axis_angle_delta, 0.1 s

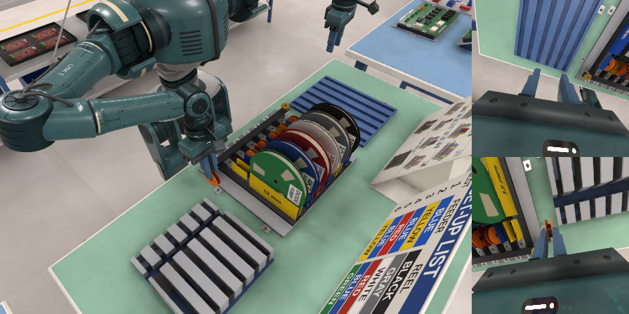R 348 -217 118, 21 -1 -98, -1 -100 0, 11. L 321 363 218, 1 1 -100, 11 -99 -1, 40. Base. Camera 734 -545 757, -44 48 -76, 73 68 1

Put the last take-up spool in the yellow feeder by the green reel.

right position: -0.3 5.5 0.8; rotation: 1.00 0.05 0.07 0.4; gripper: 0.0
left position: 0.0 0.0 0.0; rotation: -1.00 -0.07 -0.05 0.1
